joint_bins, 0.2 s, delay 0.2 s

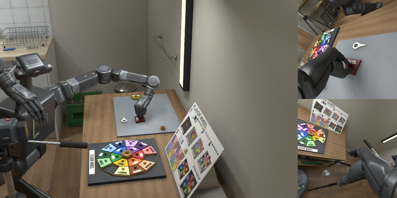R joints 165 64 -81 114 119 -115 58, 266 -273 394, -1 1 -100, 100 0 -1, 96, tips 15 -12 123, 21 106 124, 4 106 125, -13 107 122, -28 104 102. L joints 113 60 -117 57 136 -101 -120, 471 457 38, 0 0 -100, 43 90 0, 1, tips 15 -33 124, 16 -55 126, 6 -43 71, -10 -41 62, -21 -39 56. Torso joints 185. Base. Camera 1021 -1233 997, -25 87 -43, 96 28 -1

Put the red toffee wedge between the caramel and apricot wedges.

128 128 128 128 128 128 128 255 128 128 128 128 128 128 128 128 128 128 128 128 128 128 128 134 129 131 129 128 124 136 0 128 128 128 128 128 128 128 128 126 128 127 127 128 128 127 128 128 128 128
